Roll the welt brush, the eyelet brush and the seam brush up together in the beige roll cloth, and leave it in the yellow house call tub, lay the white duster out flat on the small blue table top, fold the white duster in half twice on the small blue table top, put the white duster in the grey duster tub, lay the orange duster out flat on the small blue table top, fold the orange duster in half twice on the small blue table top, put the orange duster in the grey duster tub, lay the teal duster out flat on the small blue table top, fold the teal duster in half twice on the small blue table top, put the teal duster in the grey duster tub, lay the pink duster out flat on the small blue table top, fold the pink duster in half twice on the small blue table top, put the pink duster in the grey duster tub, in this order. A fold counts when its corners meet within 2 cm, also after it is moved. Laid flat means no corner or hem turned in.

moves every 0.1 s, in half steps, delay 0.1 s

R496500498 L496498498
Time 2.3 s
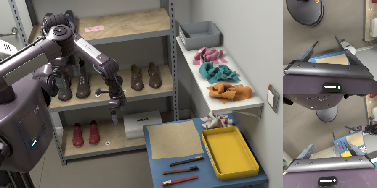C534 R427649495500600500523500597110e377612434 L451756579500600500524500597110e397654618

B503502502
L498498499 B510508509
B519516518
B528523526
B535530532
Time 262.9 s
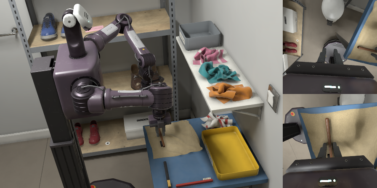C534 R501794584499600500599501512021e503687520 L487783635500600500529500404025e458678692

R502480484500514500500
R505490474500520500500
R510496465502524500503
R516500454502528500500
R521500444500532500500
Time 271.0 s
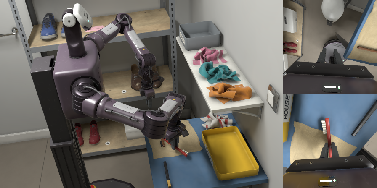C534 R516791558500600500417500445010e497696494 L487783635500600500529500404025e458677692

R478498570502534500500e519502563
R478498566502532500500e515504562
R479498558500530500500e513494558
R482498548500524500500e510494552
R485498539500518500500
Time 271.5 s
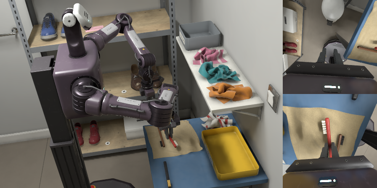C534 R510791577500600500404500472010e501695510 L487784635500600500529500404025e458677692

R489500527500514500500
R492502517502510500500
R492510513502506500500
R493516511500504500500
R495520509500504498500
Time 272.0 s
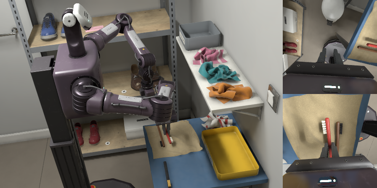C534 R508793583500600500402500482010e501698515 L487783635500600500529500404025e458677692

R495520507500504498500
R495516505
R496512504500502500500
hold
hold
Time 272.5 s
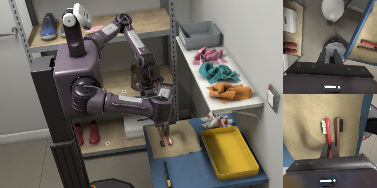C534 R507798586500600500401500485010e501701518 L487783635500600500529500404025e458677692

hold
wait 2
R500498496
hold
R498498496
hold
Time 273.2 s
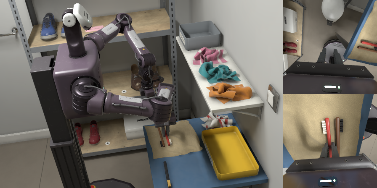C534 R507798585500600500401500485010e501701517 L487783635500600500529500404025e458677692

hold
R498498498500500500506
hold
hold
R498500500
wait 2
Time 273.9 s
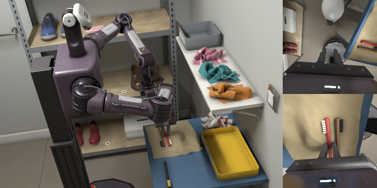C534 R507798585500600500401500485016e501701517 L487783635500600500529500404025e458677692

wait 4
R498482496
R499468494
R499466494e505476495
R499472488500500500503e505474493
R497484471e502480480
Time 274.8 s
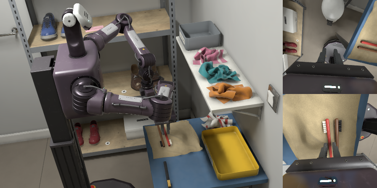C534 R507792584500600500401501485016e501696515 L487783635500600500529500404025e458677692

R497496453500502500505
R496500431
R494500413500502500503
R493498403500504500500
R494500399
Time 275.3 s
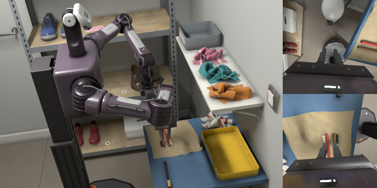C534 R507791567500600500401500487021e498694496 L487783635500600500529500404025e458677692

R494500397500502500500
R494500399500502502503e460484415
R494500399500504502500e453482418
R494500399500504500500e447486423
R493500403
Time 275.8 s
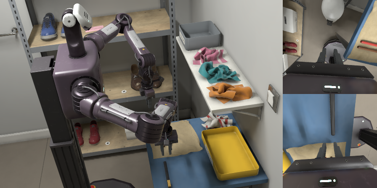C534 R506791539500600500401500490024e485690472 L487783635500600500529500404025e458677692

R492500410500502500503
R494500429
R496502447500502500500
R498508470498502500500
R498514484
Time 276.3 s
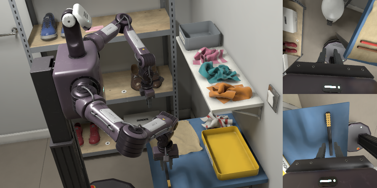C534 R505792519500600501400500492027e473689460 L487783635500600500529500404025e458677692

R499520492
R499522494500502500500
R496520496
R496516496
R498508498
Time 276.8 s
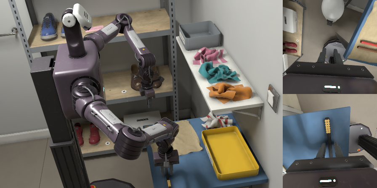C534 R504797516500600500400500492027e473691460 L487783635500600500529500404025e458677692

hold
hold
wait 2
R498498502
R498498504
hold
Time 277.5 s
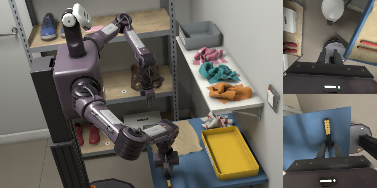C534 R504798517500600500400500492027e473691460 L487783635500600500529500404025e458677692

hold
hold
R498500500500500500497
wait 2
R498498500500500500497
hold
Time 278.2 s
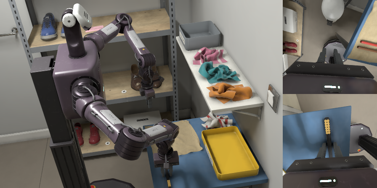C534 R504798517500600500400500492021e474691461 L487783635500600500529500404025e458677692

hold
R498498502500500498497
hold
R498500500500500500497
hold
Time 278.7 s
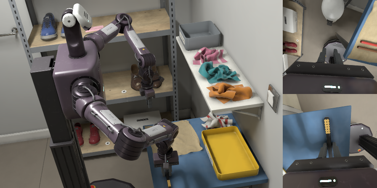C534 R504798517500600500400500492015e473691460 L487783635500600500529500404025e458677692

R498498500500500500497
hold
R498498500500500500497
hold
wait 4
R499488506
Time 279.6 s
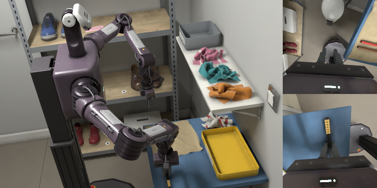C534 R504798517500600500400500492013e473691460 L487783635500600500529500404025e458677692

R499476512
R500468520
R501468528500498500500e522484517
R501476540e531490526
R502484553498498500500
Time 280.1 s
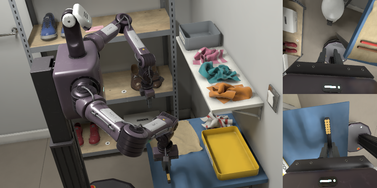C534 R505791523500600500400500492013e477688463 L487783635500600500529500404025e458677692

R498490572498498500500
R497494590500496500500
R498494600
R496494602500496500500e557508583
R496494604500496498500e552506591
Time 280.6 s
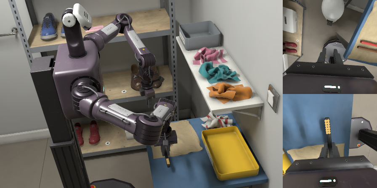C534 R505790548500600500401500488013e492691482 L487783635500600500529500404025e458677692

R496494604500496498500e543510594
R496494604e535512595
R496496600500498500500e529506598
R496496588500496500500e522490589
R498496572e513486574
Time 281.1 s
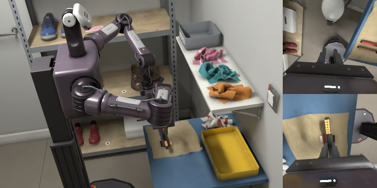C534 R504789576500600499401500485013e501692508 L487783635500600500529500404025e458677692

R499498546e506494549
R497502526e503500529
R499508512
R499516506
R497520506
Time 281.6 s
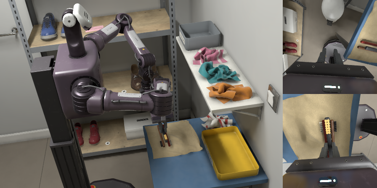C534 R504791584500600500401500485013e502692517 L487783635500600500529500404025e458677692

R497520506
R500516502
R498512500
R498506498
hold
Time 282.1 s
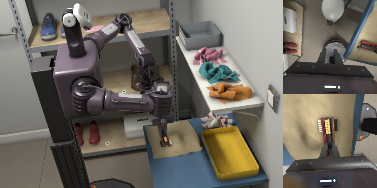C534 R504795585500600500401500485013e502695518 L487783635500600500529500404025e458677692

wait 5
R498498496
hold
hold
hold
R498500498500500500507
hold
hold
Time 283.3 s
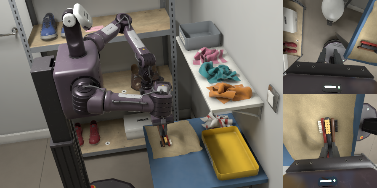C534 R504795585500600500401500485013e502695518 L487783635500600500529500404025e458677692

hold
hold
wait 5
R498490496502496500500 L497500492500492500497
R497482494502492500500 L494502483500482500500
R497478490500490500500 L493502475500474500500
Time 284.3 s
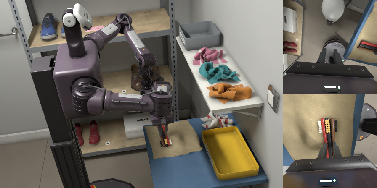C534 R504794584500600500401500483020e502694517 L487784635500600500534500406025e459678692

R495478489500488500500 L493504471502468500500
R495480489500486500500 L493504471502466500496
R495484487500482500500 L493506471500466500500
R494492483500480500500 L495504471500466500500
R490498481500478500500 L495504473500468500500e520508482
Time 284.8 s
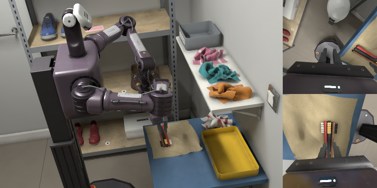C534 R503789582500600500405500469020e502690513 L486785627499600500561501421020e465681687

R489500477500474500500 L495504475500468498500e518504482
R487500474500470500500 L495506475500468498500
R485500472500466500500 L493504475500470500500
R485498472500466500500e498486482 L495502477500470500500
R485500472500466500500e498484482 L494504479500472500500
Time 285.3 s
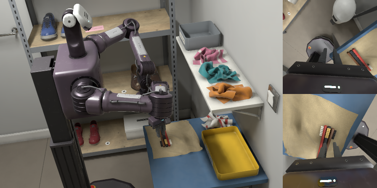C534 R500789575500600500417500444020e502688508 L485787621500600500582500442020e469683683

R485502470500466500500 L494506479500474500500
R483502470500466500500 L496504479500474500500
R485500472500466500500 L496502479500476500500
R485500472500466500500 L494504481500476500500
R483502472500466500500 L496504483500476498500
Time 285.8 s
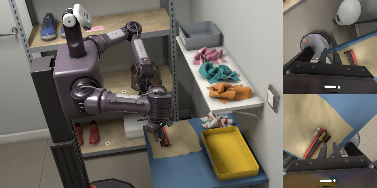C534 R497789567500600500440500420020e501685502 L484788615499600500594501465020e472687679

R483502472500466500500 L496504483500478498500
R485502472500466500500 L496504483500478500500
R485502472500464500500 L496504483500478500500
R485502472500466500500e494484483 L496506483500478500500
R483502474500466500500e492486483 L496506483500480500500
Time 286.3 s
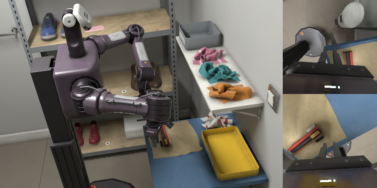C534 R493790560500600500470500405020e499682496 L483790611500600501599500486020e475689676

R485502474500466500500e494492483 L496506485500480500500
R487504476500470500500 L495508487500482500500
R490502481500474500500 L495506487500484500500
R492504485500476500500 L497506490500486500500
R493506487500480500500 L497508492500488500500
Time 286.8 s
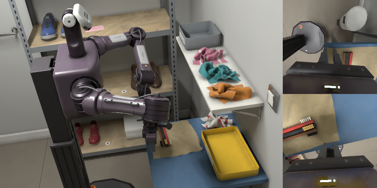C534 R490791553500600500499500400020e497681492 L483792607500600501600500504020e476693673

R495508489500486500500 L497510494500490498500
R495512491500488500500 L496514496500490498500
R497518494500488498500 L496516496500492500500
R498520496500490498500e498520496 L496514496498494500500
R496516498500492500500e497524494 L496512498498496500500
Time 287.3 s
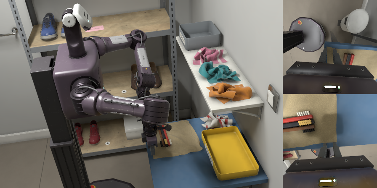C534 R489795551500600500513500401020e497683491 L482796605500600501599500513020e477696671

R498510498e497518494 L496508500500498500500
R498506498500498500500e498510496 L498504500
Re498508496
Le502496496
L498498500
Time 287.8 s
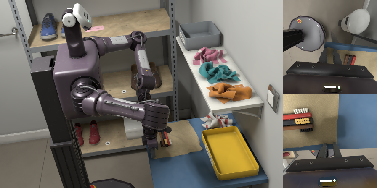C534 R489798550500600500516500401020e496686489 L482798605500600500599500514020e477696671

R498498502
L498500500500498500500
hold
R498498502
R498498504
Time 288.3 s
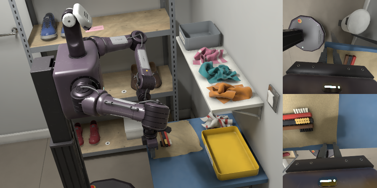C534 R489797551500600500516500401020e496686490 L482798605500600500599500515020e477696671

L498498500
hold
hold
R500502500 L500500500
R502506498 L500504500
R502506498 L500506500
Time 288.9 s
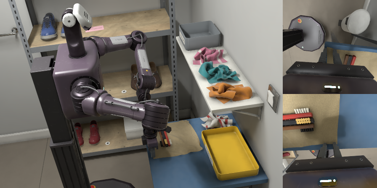C534 R489798551500600500516500401020e497686490 L482798605500600500599500515020e477696671

R500504498 L500504500
R500504500
hold
R500504500500500500493 L498502500500500500494
R500502500
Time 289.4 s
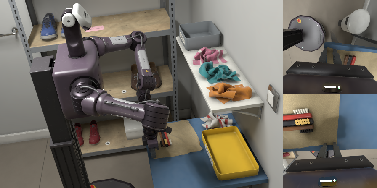C534 R489798551500600500516500401020e497687490 L482798605500600500599500515020e477696670

L498504500
R500502500500500500504
L498502502
hold
R498502500500500500497 L498502500500500500496
R498502502 L500502500
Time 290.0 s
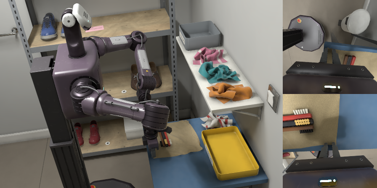C534 R489798551500600500515500401014e497687490 L482798605500600500599500515010e477696671

R498502502500500500493 L502502500500500500497
R498502504
L502502502
R498502504500500500495 L504502502
R498502504
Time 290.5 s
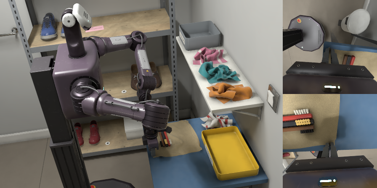C534 R489798551500600500515500401000e497687491 L483798605500600500599500515006e477696671

R498502504 L504502500
R498502504 L504502500
hold
hold
L500504502
hold
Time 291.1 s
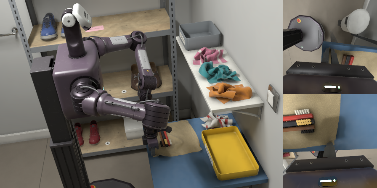C534 R489798552500600500515500401000e497687491 L484798605500600500599500515006e477696671

hold
R498498502 L502500502
R500494502 L502494502
R502488502 L502488502
R502482500 L502484500500500498495
R500484498 L500486500
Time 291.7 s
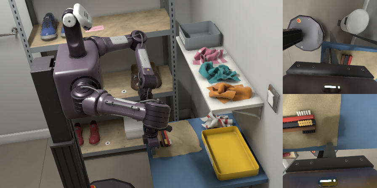C534 R490796552500600500515500401000e497686491 L485796606500600500599500515005e477695671

R500490498 L500490500
R500494500 L500494500
hold
hold
R498498500500500500510 L496498500500500500510
R498500500500500500520 L494500499500500500518
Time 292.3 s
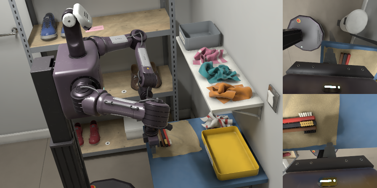C534 R490795552500600500515500401000e497685490 L485795606501600500599499515000e477694671

L494500499
R496500500500500500529 L494500499500500500528
R496502500 L492502499
R496502500500500498522 L492502501500500500505
R498504500 L494504501
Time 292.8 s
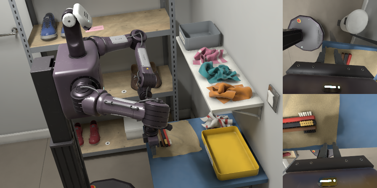C534 R490795552500600500515500401031e497685490 L484795605500600500599500515030e477695671

R498508500 L498508500
R496510500 L498512500
R496510498 L498510500
R498506500 L498506500
R498502500
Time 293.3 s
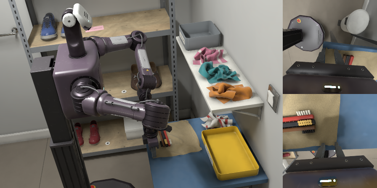C534 R490798552500600500515500401032e497687491 L484798605500600500599500515030e477696671

hold
hold
hold
R500500502500500502500 L498500500
R500502502 L498502500498500502500
hold
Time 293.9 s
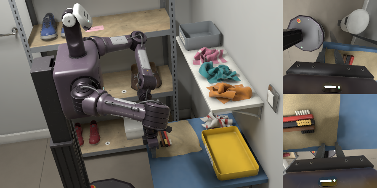C534 R490798552500600500515500401032e497687491 L483798605500600500599500515030e477697671

R498500500
R498502500 L498502502
R498502500498500500490 L498502502500500500493
R498502500498500500490
R498502500500500500490
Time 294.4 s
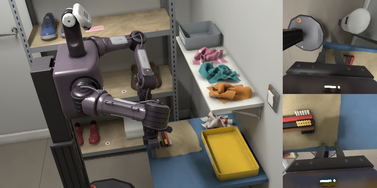C534 R490798552500600499515500401032e497687492 L483798605500600499599500515030e476697671

L498504500502500500504
R498502498500500500503
L498502500500500500500
R498502498500500500493 L498502500500500500496
R498502500 L500502500
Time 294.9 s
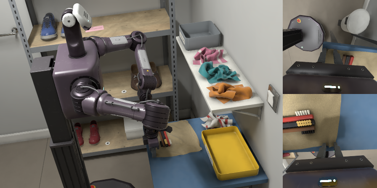C534 R490798552500600500516500401025e497687491 L483798605500600500599500515024e477697671

R498502502500500500490 L502502500500500500490
L504502500
R498502504500500500491 L504502502500500500490
R498502504498502500492 L502502502500500500493
R498502504498502500495 L502504502500498500495
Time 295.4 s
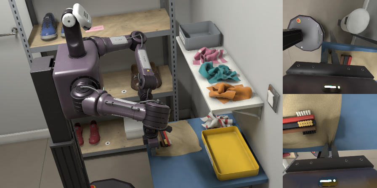C534 R490798553500600500515500401008e497687492 L485798605500600500599500515005e477697671

R498504504500500500500 L504504500
L504504500500500500500
R498502500
L502502502
hold
